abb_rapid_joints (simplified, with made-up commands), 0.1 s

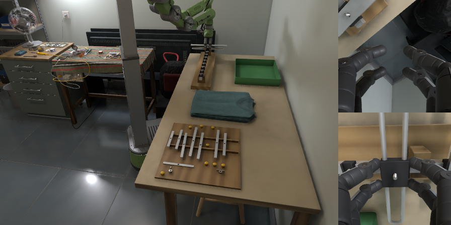R joints -37 37 9 51 140 118 112, 521 138 110, -1 0 -100, 42 91 -1, 37, tips 18 -26 147, 18 27 147, -18 27 146, -18 -26 146. L joints 15 23 22 64 126 141 47, 577 328 161, 0 0 -100, -44 90 0, 23, tips 18 19 146, 18 -19 146, -18 -20 146, -18 20 146. Torso joints 810. Base. Camera -213 -1795 827, 17 82 -54, 97 -22 -4
T_ROB_R: MoveAbsJ [-37.3,36.5,8.7,50.5,140.0,118.3,112.3], v10, fine, tool0;
T_ROB_R: g_MoveTo 37.3;
T_ROB_R: Set_thumb [18.1,-26.3,146.8];
T_ROB_R: Set_index [18.4,27.0,147.2];
T_ROB_R: Set_middle [-18.4,26.8,146.4];
T_ROB_R: Set_ring [-18.4,-26.3,146.1];
T_ROB_L: MoveAbsJ [14.6,23.5,21.6,64.1,125.8,140.6,47.0], v10, fine, tool0;
T_ROB_L: g_MoveTo 22.6;
T_ROB_L: Set_thumb [18.4,19.3,146.4];
T_ROB_L: Set_index [18.4,-19.3,146.4];
T_ROB_L: Set_middle [-18.4,-20.2,146.3];
T_ROB_L: Set_ring [-18.4,20.1,146.3];
Set_torso [810.2];
Set_base [0.0,0.0,0.0];

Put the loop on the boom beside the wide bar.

T_ROB_R: MoveAbsJ [-37.2,35.1,11.3,52.3,137.5,122.7,109.6], v150, fine, tool0;
T_ROB_R: g_MoveTo 39.3;
T_ROB_R: Set_thumb [18.1,-28.3,146.8];
T_ROB_R: Set_index [18.4,28.0,147.2];
T_ROB_R: Set_middle [-18.4,27.8,146.4];
T_ROB_R: Set_ring [-18.4,-28.3,146.1];
T_ROB_L: MoveAbsJ [14.6,23.4,21.6,64.2,125.7,140.6,46.9], v10, fine, tool0;
T_ROB_L: g_MoveTo 15.0;
T_ROB_L: Set_thumb [18.4,15.4,146.5];
T_ROB_L: Set_index [18.4,-15.6,146.4];
T_ROB_L: Set_middle [-18.4,-16.2,146.3];
T_ROB_L: Set_ring [-18.4,16.1,146.3];
